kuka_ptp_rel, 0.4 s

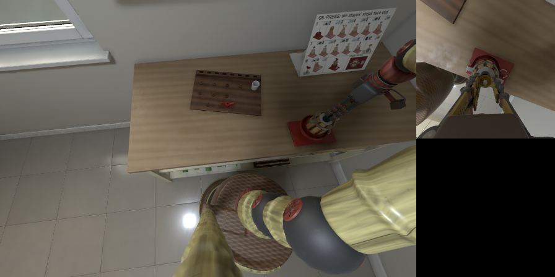R joints 28 -3 25 97 0 60 -72, 472 -228 213, 0 0 -100, 70 -71 0, 29. Torso joints 174. Base. Camera 30 202 779, 35 8 -93, 23 -97 0

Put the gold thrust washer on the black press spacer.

PTP_REL {A1 -0.01, A2 0.12, A3 0.23, A4 0.16, A5 0.00, A6 -0.46, A7 0.02}
GRIP(41.9)
